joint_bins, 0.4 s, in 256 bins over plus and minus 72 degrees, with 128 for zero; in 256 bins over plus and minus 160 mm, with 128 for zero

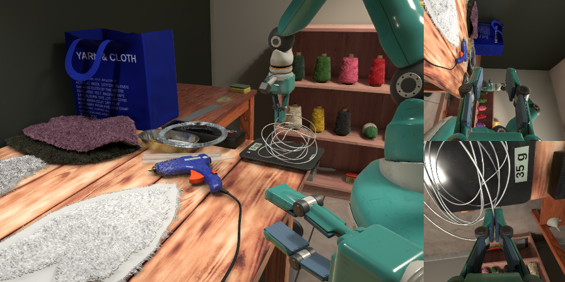R joints 58 13 113 -25 37 -90, 242 -560 109, -5 -7 -100, 78 -63 0, 0. L joints 33 28 137 -98 -74 -85, 418 147 236, 47 -88 0, 0 0 100, 36. Torso joints 523. Camera 504 452 446, -5 -93 -37, -100 6 -2

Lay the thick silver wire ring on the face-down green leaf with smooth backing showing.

127 125 128 129 131 126 45 128 128 128 128 128 128 94 128
